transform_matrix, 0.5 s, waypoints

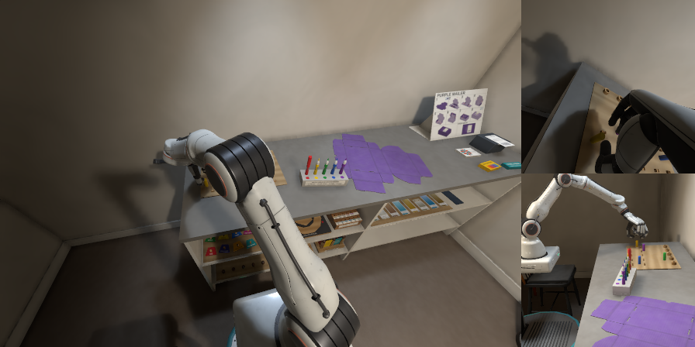R 724 244 865, -3 -9 -100, 94 -34 0, 20, tips 23 37 154, 24 96 156, 9 61 105, -14 57 94, -30 56 84. Base. Camera 22 138 1519, 70 -17 -69, -24 -97 0
matrix: 0.335 0.942 -0.029 0.724 0.937 -0.336 -0.090 0.244 -0.095 0.003 -0.996 0.865; gripper: 0.020; thumb: 0.023 0.037 0.154; index: 0.024 0.096 0.156; middle: 0.009 0.061 0.105; ring: -0.014 0.057 0.094; little: -0.030 0.056 0.084
base: 0.000 0.000 0.000

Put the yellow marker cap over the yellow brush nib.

matrix: 0.335 0.942 -0.028 0.725 0.938 -0.336 -0.083 0.244 -0.087 0.001 -0.996 0.844; gripper: 0.014; thumb: 0.024 0.042 0.154; index: 0.025 0.089 0.156; middle: 0.009 0.062 0.105
